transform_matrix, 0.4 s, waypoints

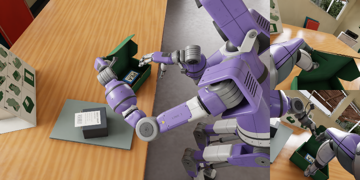R 429 48 940, 40 7 -91, 90 16 41, 96, tips 15 -12 123, 21 106 124, 4 106 125, -12 107 122. L 652 68 919, 0 -87 -50, -100 1 -2, 1, tips 15 -38 123, 22 -54 125, 4 -55 124, -12 -56 120. Base. Camera 89 860 1737, 32 -61 -73, -88 -48 2
right matrix: -0.172 0.899 0.404 0.429 0.985 0.157 0.071 0.048 0.001 0.410 -0.912 0.940; gripper: 0.096; thumb: 0.015 -0.012 0.123; index: 0.021 0.106 0.124; middle: 0.004 0.106 0.125; ring: -0.012 0.107 0.122
left matrix: -0.021 -1.000 0.003 0.652 -0.499 0.008 -0.867 0.068 0.866 -0.020 -0.499 0.919; gripper: 0.001; thumb: 0.015 -0.038 0.123; index: 0.022 -0.054 0.125; middle: 0.004 -0.055 0.124; ring: -0.012 -0.056 0.120
base: 0.000 0.000 0.000

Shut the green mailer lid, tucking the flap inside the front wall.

right matrix: -0.172 0.899 0.404 0.429 0.985 0.157 0.070 0.048 0.000 0.410 -0.912 0.940; gripper: 0.063; thumb: 0.015 0.011 0.124; index: 0.021 0.085 0.126; middle: 0.004 0.088 0.126; ring: -0.012 0.090 0.122
left matrix: -0.287 -0.958 0.024 0.621 -0.495 0.127 -0.860 0.065 0.820 -0.259 -0.510 0.912; gripper: 0.000; thumb: 0.018 -0.069 0.108; index: 0.020 -0.035 0.115; middle: 0.005 -0.044 0.119; ring: -0.012 -0.053 0.119
